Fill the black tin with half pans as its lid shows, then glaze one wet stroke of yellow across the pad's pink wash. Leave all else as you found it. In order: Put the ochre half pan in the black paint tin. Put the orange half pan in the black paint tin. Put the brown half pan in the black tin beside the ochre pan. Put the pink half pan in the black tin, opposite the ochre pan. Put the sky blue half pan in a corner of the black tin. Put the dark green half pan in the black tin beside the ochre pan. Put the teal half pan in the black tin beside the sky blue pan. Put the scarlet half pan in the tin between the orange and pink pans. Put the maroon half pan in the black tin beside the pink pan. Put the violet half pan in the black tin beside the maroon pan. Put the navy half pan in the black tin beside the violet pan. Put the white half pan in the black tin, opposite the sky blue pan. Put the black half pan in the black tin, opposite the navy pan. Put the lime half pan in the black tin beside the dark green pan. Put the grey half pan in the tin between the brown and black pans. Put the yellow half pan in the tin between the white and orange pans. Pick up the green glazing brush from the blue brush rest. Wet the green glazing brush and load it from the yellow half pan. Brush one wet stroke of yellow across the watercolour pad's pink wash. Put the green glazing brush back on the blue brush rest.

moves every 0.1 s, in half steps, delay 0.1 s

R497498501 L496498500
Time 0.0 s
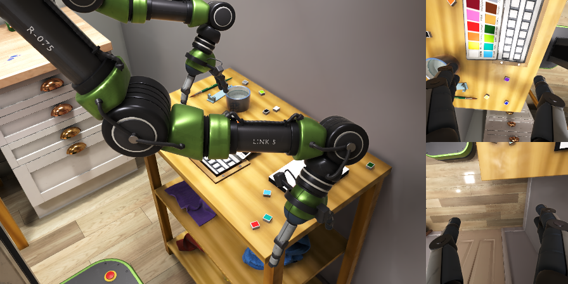C540 R531668365500600500580500561126t500425646i512574647m488574647e460593374 L480660487500600500421500439126t500575645i512426647m488426647e416573478

B504498500
B514491500
B526484500
B534479500
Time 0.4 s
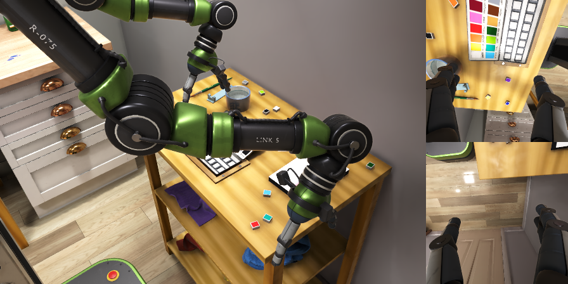C540 R534667365500600500580500561126t500425646i512574647m488574647e463593374 L483660487500600500421500439126t500575645i512426647m488426647e419573478

B535478500
B530481500
B519488500
hold
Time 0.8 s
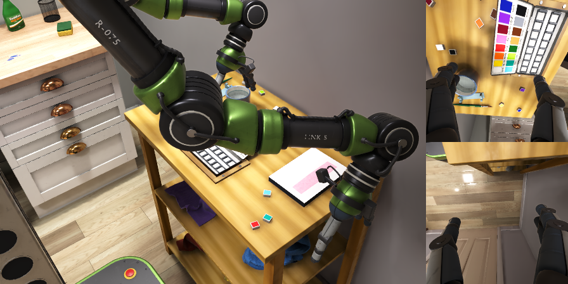C540 R555670367499600500580501561126t500425646i512574647m488574647e482593376 L504661489499600500421499439126t500575645i512426647m488426647e437573480

hold
hold
hold
hold
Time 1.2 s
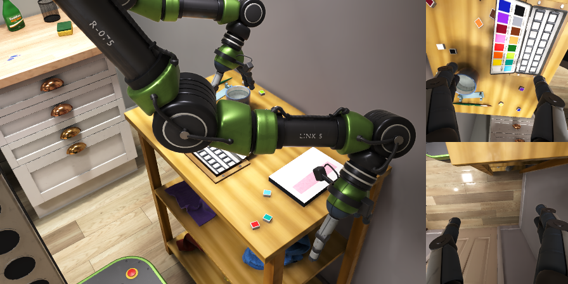C540 R549667367501600500580499561126t500425646i512574647m488574647e480593375 L499660489500600500421500439126t500575645i512426647m488426647e436574479

hold
hold
hold
hold
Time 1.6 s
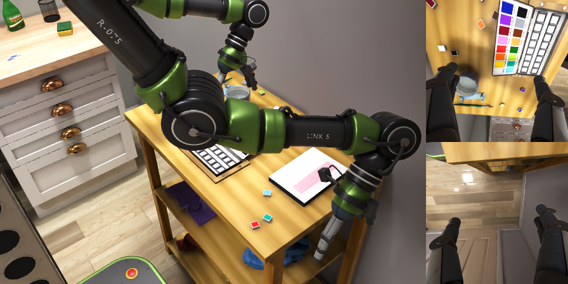C540 R553669367499600500580501561126t500425646i512574647m488574647e482593376 L503661489499600500421499439126t500575645i512426647m488426647e437572480

hold
hold
hold
R499502515500492500500t500502500i500498500m500498500 L491506509500504500500t500497500i500503500m500503500
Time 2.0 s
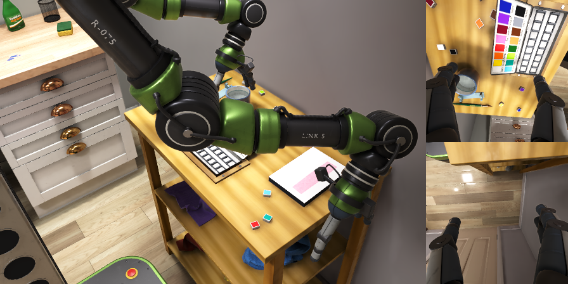C540 R551668367500600500580500561126t500425646i512574647m488574647e481593376 L501660489500600500421500439126t500575645i512426647m488426647e437573480

R496504529500482500500t500511500i500489500m500489500 L481514519500510500500t500489500i500511500m500511500
R489504551500470500500t500512500i500488500m500488500 L462524537500516500500t500488500i500512500m500512500
R483504566500460500500t500511499i500489499m500489499 L447530553501524498500t500489500i500511500m500511500
R480504576500456500500t500510499i500490499m500490499 L431540570501532498500t500489500i500511500m500511500
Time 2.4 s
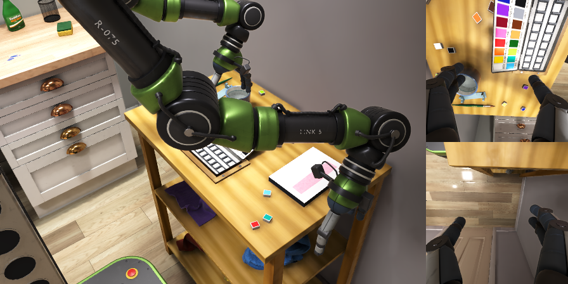C540 R551669374500600500569500572106t500437646i512561647m488561647e479594379 L497664494500600500416500446107t500563646i512439647m488439647e434576481

R479506577500454500500t500511500i500489500m500489500 L420546582501538498500t500489500i500511500m500511500
R484506577500452500500t500512500i500488500m500488500 L415546588500542500500t500489500i500511500m500511500
R487508577501452498500t500512500i500488500m500488500 L414542590500544500500t500489500i500511500m500511500
R485508576500452500500t500512500i500488500m500488500 L412532589500544500500t500489500i500511500m500511500
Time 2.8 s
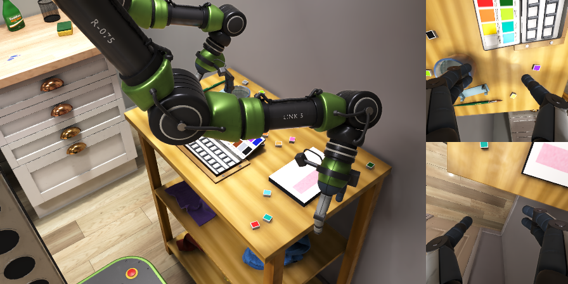C540 R548671388500600500546500589079t500451645i512547647m488547647e474596384 L483672509501600500405500468081t500549646i512452647m488452647e425582485

R484508577501454498500t500512500i500488500m500488500 L408524589502544501500t500489500i500511500m500511500
R484506577500454500500t500512500i500488500m500488500 L402518586502546501500t500489500i500512500m500512500
R482508577500454500500t500512500i500488500m500488500 L400514585502546501500t500488500i500512500m500512500
R484508577500454500500t500512500i500488500m500488500 L400510585502546501500t500488500i500512500m500512500
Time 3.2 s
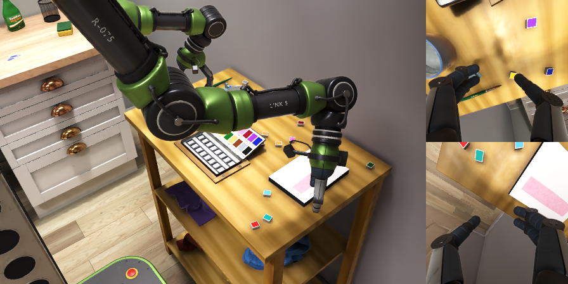C540 R546672401500600499519501598050t500466646i512533647m488533647e471597388 L467676525500600499400500495053t500536646i512465647m488465647e413590487

R484508577501454498500t500512500i500488500m500488500 L400508585502544501500t500488500i500512500m500512500
R485508576501452498500t500504499i500497499m500497499 L401506584502544501500t500496499i500503499m500503499
R485508576502452501500t500513496i500490497m500490497 L400504583502546501500t500487496i500510497m500510497
R485508576502452501500t500502500i500499500m500499500 L400502583502546501500t500497500i500502500m500502500
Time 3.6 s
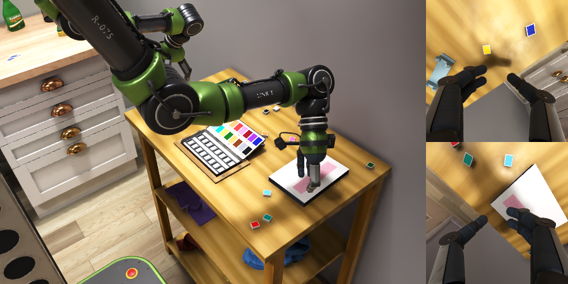C540 R544674413500600499494501600032t500475645i512524646m488524646e469597391 L452678538500600499402500519035t500526645i512474646m488474646e404594487

R487506577500454500500t500511497i500491498m500491498 L401502581502546501500t500489497i500509498m500509498
R485508576501454498500t500498502i500500502m500500502 L409502574502540501500t500501501i500500501m500500501
R485508576501454498500t500505499i500496500m500496500 L421502564502536501500t500495499i500504500m500504500
R485508576503454499500t500495502i500502501m500502501 L440500550502528501500t500488496i500510498m500510498
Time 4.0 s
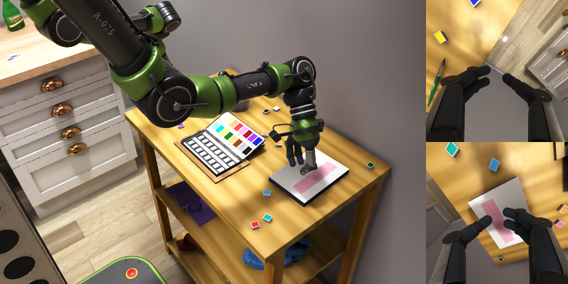C540 R541676429500600499463500593020t500482644i512519646m488519646e467597397 L434678553500600499411500546022t500519644i512480646m488480646e391599486

R485508576500452500500 L457500534502520501500t500499500i500502500m500502500
R485508576500452500500i500502501m500502501 L476500519t500507502i500497501m500497501
R485508576500452500500 L489500508
R485508576502454501500 Lt500506502i500496501m500496501
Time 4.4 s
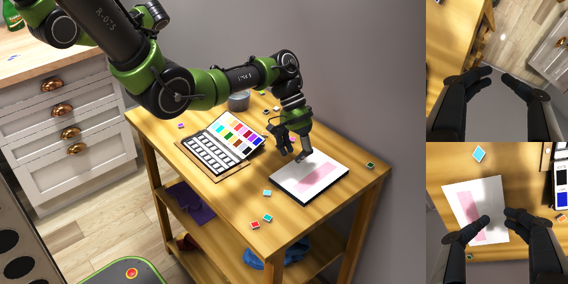C540 R539677442500600499438501578025t500478645i512520647m488520647e466595402 L428678558499600500416500554021t500520645i512481646m488481646e389599485

R486510574503454499500
R485510576503454499500
R483510575503454499500
R481510574500454500500
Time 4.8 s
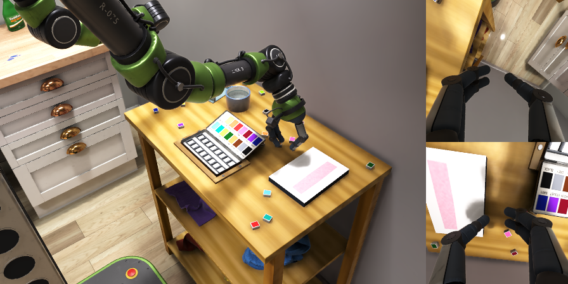C540 R536680456500600500419500558025t500478645i512521647m488521647e466594407 L428679558499600500415499553025t500522645i512480646m488480646e389600485

R483508570500454500500
R486508561500460500500
R489506546502470501500
R492504528503482499500
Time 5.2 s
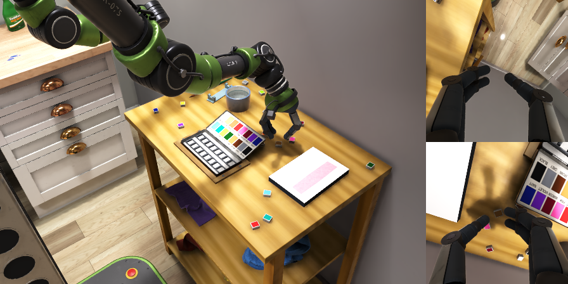C540 R534681467500600499407500536025t500478645i512521647m488521647e467591412 L428679558499600500415499553025t500522645i512480646m488480646e389600485

hold
R497498501
hold
R499498497500500500500
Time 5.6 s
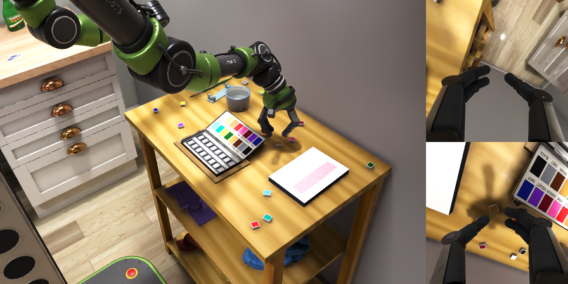C540 R533682469500600500406500533025t500478645i512521647m488521647e466591413 L428679558499600500415499553025t500522645i512480646m488480646e389600485

hold
hold
hold
hold
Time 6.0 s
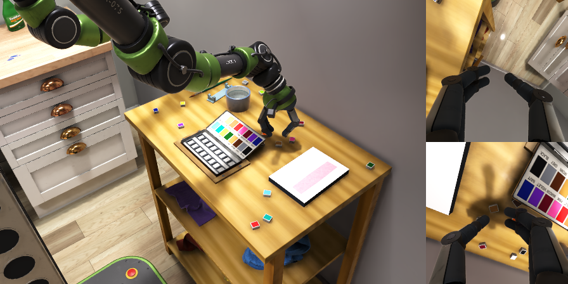C540 R533682469500600500406500533025t500478645i512521647m488521647e467591413 L428679558499600500415499553025t500522645i512480646m488480646e389600485

R497496496 L497496496
hold
hold
hold
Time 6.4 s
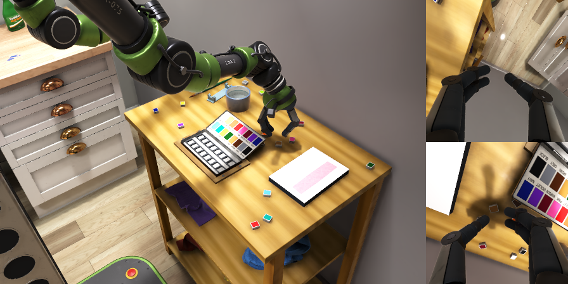C540 R533681469500600500406500533025t500478645i512521647m488521647e466591413 L428678558499600500415499553025t500522645i512480646m488480646e388600485

L499498497
R499498497
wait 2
L499496497
R497496496e499512497 Le498512499
Re497524494 Le497520496
Re493534492 Le497530496
Re495538493 Le497534496
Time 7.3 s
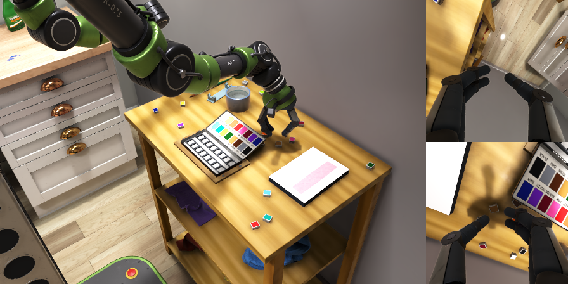C540 R533681468500600500406500533025t500478645i512521647m488521647e465595411 L428678558500600500415499553025t500522645i512480646m488480646e388603484

Re495542493 Le497538496
Re495546493 Le497542496
Re495550493 Le497546496
Re495554493 Le497550496
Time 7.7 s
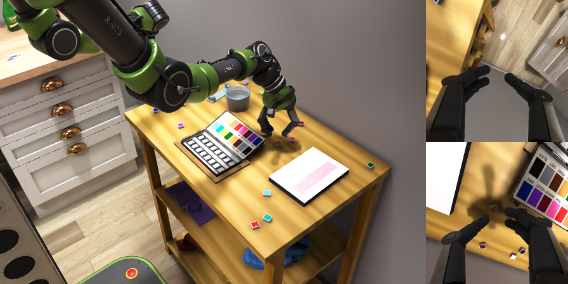C540 R533681469500600500406500533025t500478645i512521647m488521647e464603409 L428678558500600500415500553025t500522645i512480646m488480646e387610483

Re497556494 Le498552499
Re496556495 Le498552499
R499498497e497554496 Le500552500
Re499552497 Le502552501
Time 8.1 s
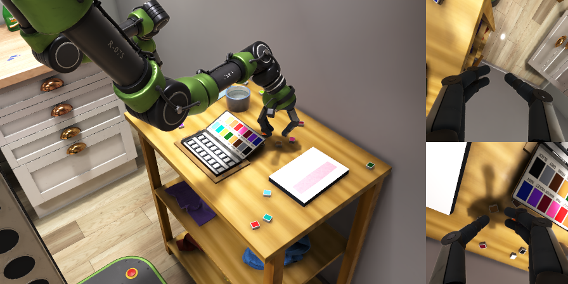C540 R533681468500600500406500533025t500478645i512521647m488521647e463610408 L428678558500600500415500553025t500522645i512480646m488480646e387617483

Re500552500 Le501550503
Re502550501 Le503550504
Re502550501 Le503550504
Re503548504 Le504548505
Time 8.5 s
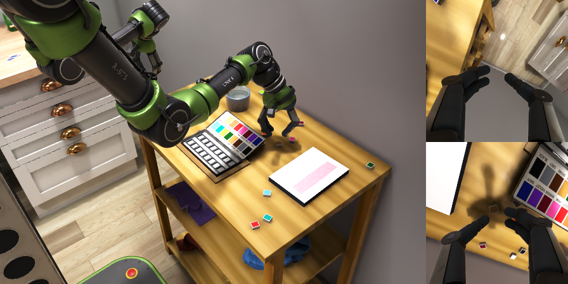C540 R533681468500600500406500533025t500478645i512521647m488521647e462622407 L428678558500600500415499553025t500522645i512480646m488480646e387628483

Re503542504 Le504542505
Re504536505 Le504536505
R498500499e504528505 Le504530505
Re504522505 L498500499e504524505
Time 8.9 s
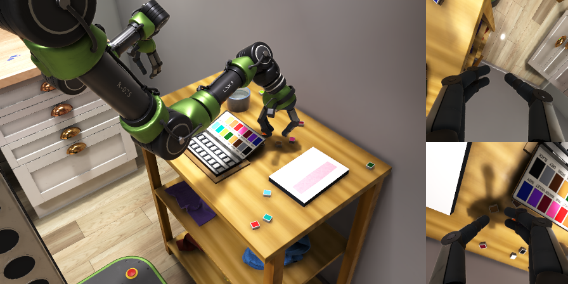C540 R533681468500600500406500533025t500478645i512521647m488521647e462630407 L428678558500600500415500553025t500522645i512480646m488480646e387635483

Le503518504
R499500497
R499500497
hold
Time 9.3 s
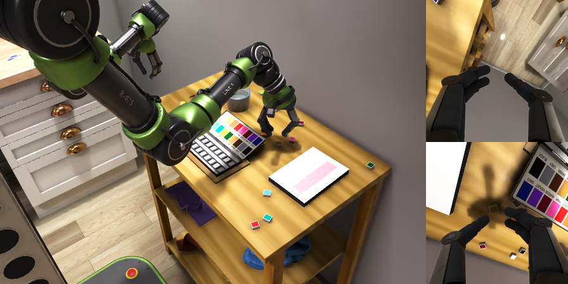C540 R533681469500600500406500533025t500478645i512521647m488521647e462632407 L428678558500600500415500553025t500522645i512480646m488480646e387637484

L499500497
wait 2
R501504498
R500508500
R500512500
R498514499
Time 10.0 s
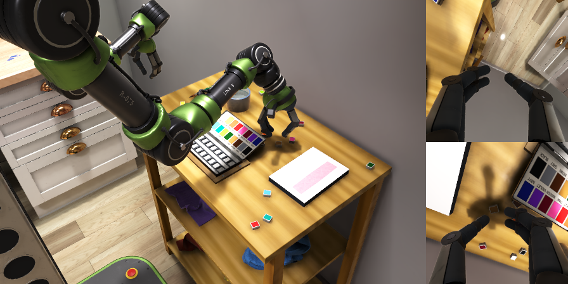C540 R533682469500600500406500533025t500478645i512521647m488521647e462632407 L428678558499600500415499553025t500522645i512480646m488480646e387637484

R497516496
R497514496
R499510497
R499506497
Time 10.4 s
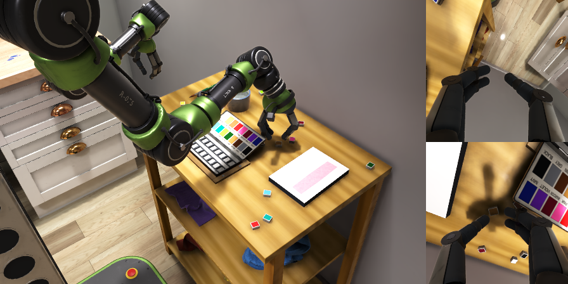C540 R533685468500600500406500533025t500478645i512521647m488521647e462632407 L428678558499600500415499553025t500522645i512480646m488480646e387637484

hold
hold
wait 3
R501500498
R506502497500502500500
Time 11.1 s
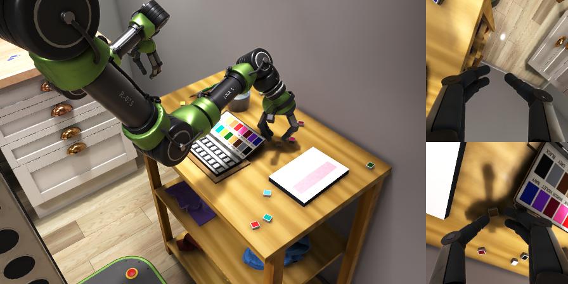C540 R533686468500600500406500533025t500478645i512521647m488521647e462632407 L428678558499600500415499553025t500522645i512480646m488480646e387637484

R509504496
R506506497
R504508497500502500500
R501510498
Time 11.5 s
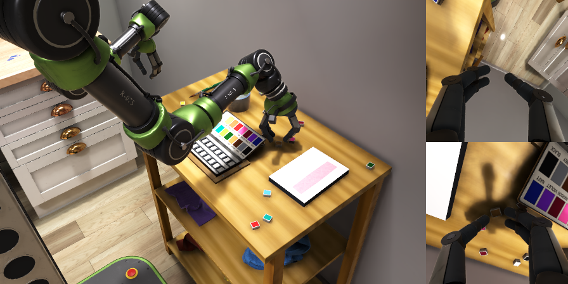C540 R535687468500600500406500534025t500478645i512521647m488521647e463632407 L428678558499600500415499553025t500522645i512480646m488480646e387637484

R499510497
R499512497
R497510496
R499510497
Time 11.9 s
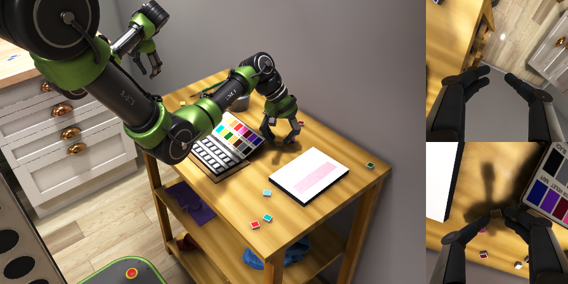C540 R535689468500600500406500535025t500478645i512521647m488521647e463631407 L428678558499600500415499553025t500522645i512480646m488480646e387637484

R499508497
R498508499
R498506499
R498506499
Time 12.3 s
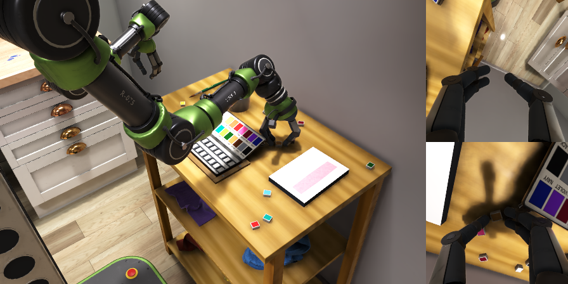C540 R535691468500600500406500535025t500478645i512521647m488521647e463631407 L428678558499600500415499553025t500522645i512480646m488480646e387637484

R499506497
R499498497
hold
hold
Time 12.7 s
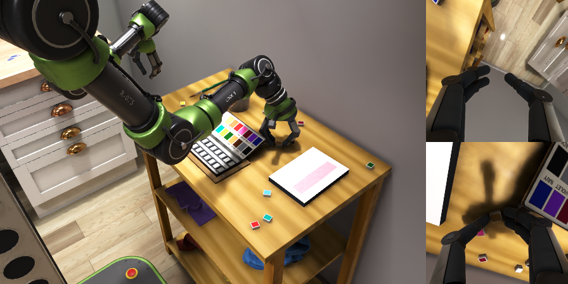C540 R535691468500600500406500535025t500478645i512520647m488520647e463631407 L428678558499600500415500553025t500522645i512480646m488480646e387637484

hold
hold
hold
R500500500t500503500i500496500m500496500
R499502502t500505500i500494500m500494500
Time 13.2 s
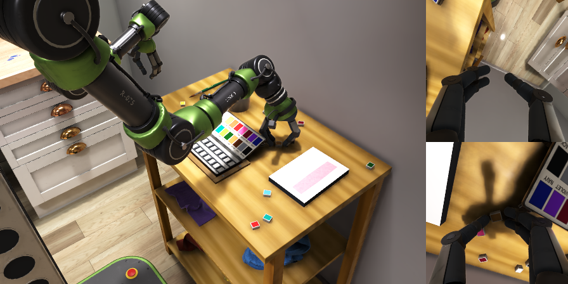C540 R535691468500600500406500535024t500479645i512520647m488520647e463631407 L428678558499600500415499553025t500522645i512480646m488480646e387637484

hold
R500502500t500505500i500495500m500495500
Rt500502499i500498499m500498499
Rt500504499i500496499m500496499
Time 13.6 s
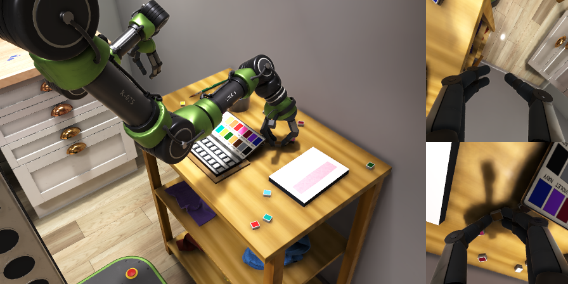C540 R535691469500600500406500535014t500484645i512516647m488514647e463631408 L428678558499600500415500553025t500522645i512480646m488480646e387637484

hold
R499500497
R499494497i500495499
R499486497
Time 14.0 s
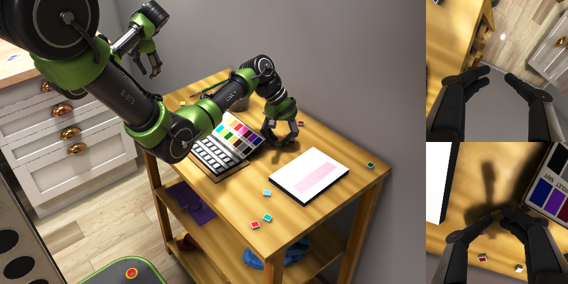C540 R535691469500600500406500535012t500485645i512516647m488512646e463631408 L428678558499600500415499553025t500522645i512480646m488480646e387637484

R496472498500498500500t500503499i500494498
R494460499500496500500m500499500
R486448501500492500500
R474440502500486500500
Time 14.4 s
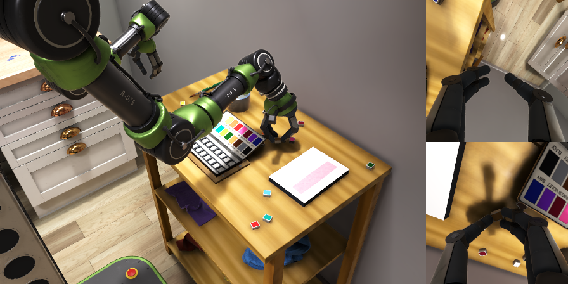C540 R534685469500600500405500533011t500485645i512515647m488511646e462632407 L428678558499600500415499553025t500522645i512480646m488480646e387637484

R448434500500474500500
R421438495500464500500
R396460483499458502500
R380484475499456502500
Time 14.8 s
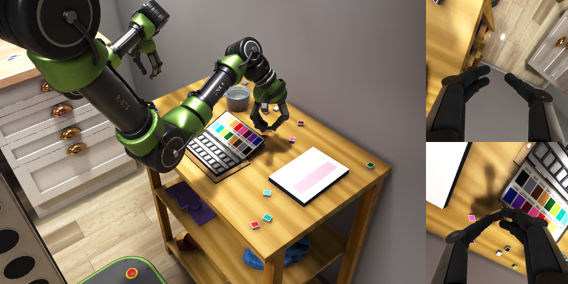C540 R522675468500600500401500514011t500485645i512515647m488511646e455636402 L428678558499600500415499553025t500522645i512480646m488480646e387637484

R372506468499456502500
R370520467502456501500
R370528467502456501500
R373532467500458500500
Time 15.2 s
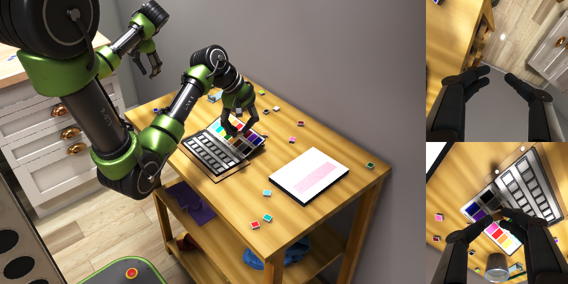C540 R503676464500600500400500491011t500485645i512515647m488511646e445640391 L428678558499600500415499553025t500522645i512480646m488480646e387637484

R384530468499462502500
R401528473499468502500
R429528480501476503500
R456528488502484501500
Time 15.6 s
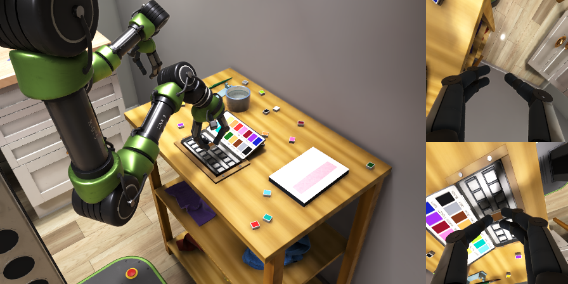C540 R482682459500600500405500467011t500485645i512515647m488511646e435642373 L428678558499600500415499553025t500522645i512480646m488480646e388637484

R479524493
R491518495
R496510498
R498506499
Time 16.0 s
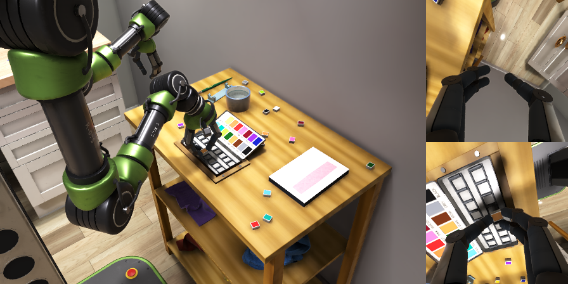C540 R479686458500600500407500464011t500485645i512515647m488511646e434642371 L428678558499600500415499553025t500522645i512480646m488480646e388637484

hold
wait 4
R503500499500502500500
R509500500500504500500
R512500499500506500500
